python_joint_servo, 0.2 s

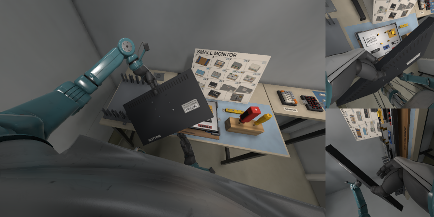R joints 6 18 -77 60 42 69 131, 281 -24 146, 29 61 74, 84 21 -49, 38, tips 15 20 124, 21 73 125, 4 73 125. L joints 46 32 -36 80 90 -99 56, 415 140 292, -72 -62 -31, -52 19 83, 0, tips 16 -41 124, 22 -53 125, 6 -53 125. Torso joints 469. Base. Head 16 58. Camera 92 18 703, 51 14 -85, 27 -96 0
right.servo_j([0.111, 0.323, -1.340, 1.047, 0.731, 1.197, 2.282])
right.gripper.move(0.038)
right.move_thumb(0.015, 0.020, 0.124)
right.move_index(0.021, 0.073, 0.125)
right.move_middle(0.004, 0.073, 0.125)
left.servo_j([0.810, 0.559, -0.637, 1.391, 1.566, -1.728, 0.971])
left.gripper.move(0.000)
left.move_thumb(0.016, -0.041, 0.124)
left.move_index(0.022, -0.053, 0.125)
left.move_middle(0.006, -0.053, 0.125)
torso.move(0.469)
base.move(0.000, 0.000, 0.000)
head.move(0.272, 1.013)

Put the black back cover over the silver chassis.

right.servo_j([0.101, 0.325, -1.330, 1.092, 0.744, 1.166, 2.257])
left.servo_j([0.810, 0.559, -0.636, 1.389, 1.570, -1.730, 0.971])
left.move_thumb(0.021, -0.077, 0.104)
left.move_index(0.019, -0.031, 0.113)
left.move_middle(0.005, -0.039, 0.117)
